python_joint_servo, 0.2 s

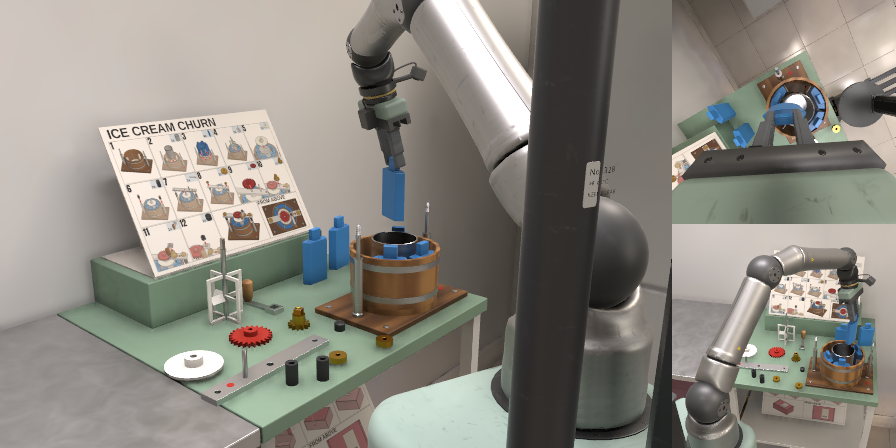R joints -3 42 -22 66 -1 71 79, 663 -163 287, 0 -27 -96, -100 3 -1, 25. Torso joints 574. Base. Camera -409 505 512, 86 -43 -27, -45 -89 -1
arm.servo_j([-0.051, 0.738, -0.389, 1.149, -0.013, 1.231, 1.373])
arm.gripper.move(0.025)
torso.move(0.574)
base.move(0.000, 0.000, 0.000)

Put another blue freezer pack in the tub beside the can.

arm.servo_j([-0.013, 0.696, -0.421, 1.238, -0.005, 1.207, 1.398])
arm.gripper.move(0.012)
